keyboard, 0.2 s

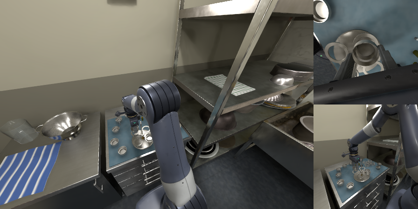R -150 563 468, 1 100 -1, -38 1 92, 52. Base. Camera 671, 0 61 79, 100 0 0

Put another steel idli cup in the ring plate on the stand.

> a1 f12 s1 x10
